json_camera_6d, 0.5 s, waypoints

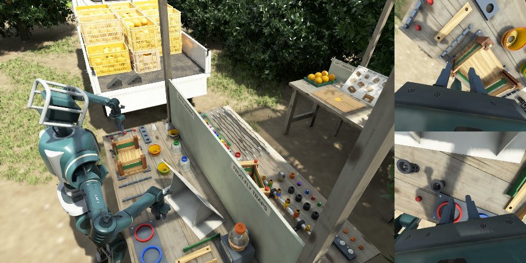R -189 447 1342, 6 72 69, 86 31 -40, 26. L -557 -22 1809, 0 79 61, 85 32 -42, 40. Base. Camera 1297, 0 -79 -61
{"right": {"position": [-0.189, 0.447, 1.342], "rotation": [0.503, -0.618, 0.604, 0.862, 0.312, -0.399], "gripper": 0.026}, "left": {"position": [-0.557, -0.022, 1.809], "rotation": [0.531, -0.520, 0.670, 0.848, 0.323, -0.421], "gripper": 0.040}, "base": [0.000, 0.000, 0.000]}

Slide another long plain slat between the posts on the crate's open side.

{"right": {"position": [-0.106, 0.535, 1.273], "rotation": [0.770, -0.504, 0.391, 0.626, 0.475, -0.618], "gripper": 0.026}, "left": {"position": [-0.557, -0.022, 1.809], "rotation": [0.531, -0.520, 0.669, 0.848, 0.323, -0.421], "gripper": 0.040}, "base": [0.000, 0.000, 0.000]}
